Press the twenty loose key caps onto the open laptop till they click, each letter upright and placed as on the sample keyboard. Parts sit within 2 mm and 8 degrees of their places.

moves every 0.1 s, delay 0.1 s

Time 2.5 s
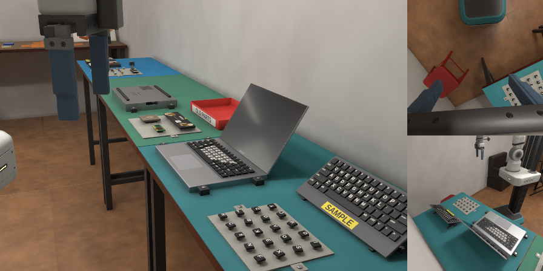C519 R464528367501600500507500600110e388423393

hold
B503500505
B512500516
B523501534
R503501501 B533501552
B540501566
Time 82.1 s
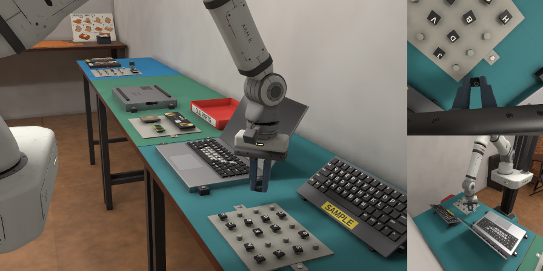C519 R532602462500600500407500538015e483468436

R488500554500520500500
R488500553500520500500
R488500553500520500500
R488500551500520500500
R490500547501520499500
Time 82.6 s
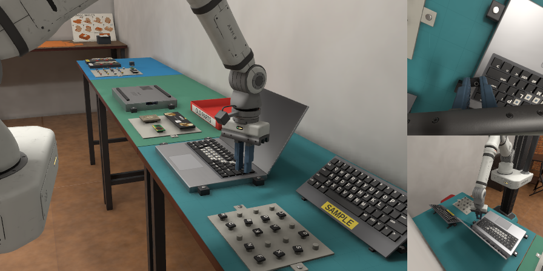C519 R526602490500600499427500568015e477473452

R491500540501520499500
R493500534501520500500
R494502527500519500500
R495504520500516500500
R497504514500513500500
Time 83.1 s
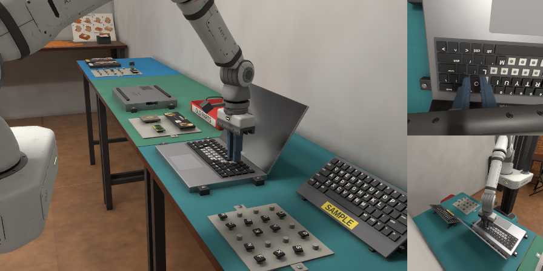C519 R522602508500600500455500589015e473479462

R498505509500509500500
R499505505501505500500
R499505501
R500503499
R500502499
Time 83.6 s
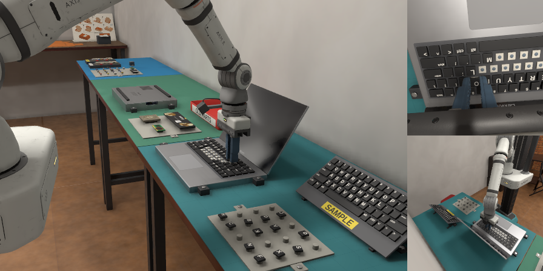C519 R521605511500600500465500594015e473482464

R500501500
hold
hold
R500500500499500500510
R500500500499500500506
R500500500500500500500
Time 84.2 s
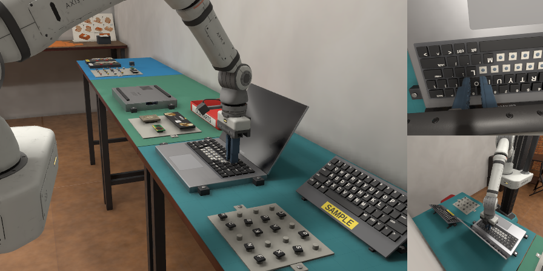C519 R521605511500600500465500594020e473482464

hold
R500499500
R500497500
R500496500
hold
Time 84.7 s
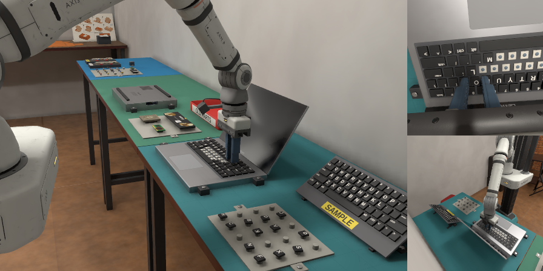C519 R521605511500600500465500594021e473482464

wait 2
R499500500500500500495
hold
R500500500
R500500500500500500495
hold
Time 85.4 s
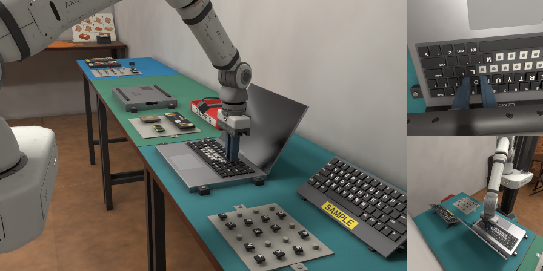C519 R521604511500600500465500594016e473482464

R500499500500500500497
hold
R500500500500500500497
hold
hold
